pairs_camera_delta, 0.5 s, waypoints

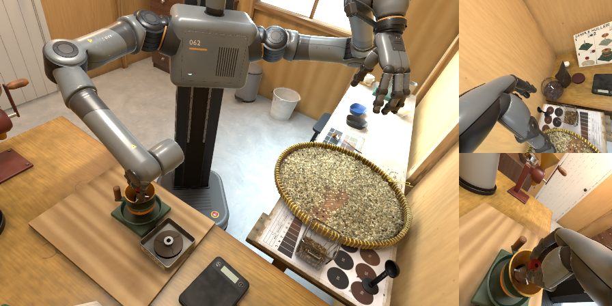R -276 102 824, -16 73 66, -75 -53 40, 18, tips 17 30 123, 25 64 124, 6 66 124, -13 42 57. L 333 -141 651, -16 73 66, -19 -68 71, 96, tips 17 13 122, 29 -106 123, 6 -107 125, -18 -107 121. Base. Camera 1557, 16 -73 -66

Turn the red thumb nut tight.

R: position x=-4 y=-3 z=+3 rotation rx=-10.9 ry=+50.5 rz=+45.1 grip=-15 thumb thumb_x=+4 thumb_y=+28 thumb_z=-12 index index_x=-1 index_y=-15 index_z=-5 middle middle_x=+0 middle_y=-16 middle_z=-7 ring ring_x=+0 ring_y=-1 ring_z=+0 | L: position x=+0 y=-1 z=+0 | base forward=+0 left=+0 turn_left=+0.0
